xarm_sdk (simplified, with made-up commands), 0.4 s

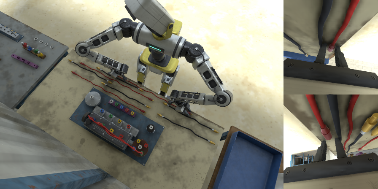R 210 -310 17, -5 -66 -75, 100 -7 0, 24. L 258 361 16, 4 66 -75, -100 6 0, 24. Base. Camera 716 200 1176, -35 -16 -92, -43 90 1
right.set_servo_cartesian([209.7, -310.1, 17.2, -179.6, 41.4, 86.2])
right.set_gripper_position(189)
left.set_servo_cartesian([258.1, 360.5, 15.6, -179.7, 41.6, -93.3])
left.set_gripper_position(187)
base.move(0.0, 0.0, 0.0)

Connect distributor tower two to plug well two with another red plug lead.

right.set_servo_cartesian([213.5, -291.2, 16.0, -179.7, 41.3, 86.1])
right.set_gripper_position(193)
left.set_servo_cartesian([258.3, 359.7, 13.4, -179.7, 41.3, -93.4])
left.set_gripper_position(186)
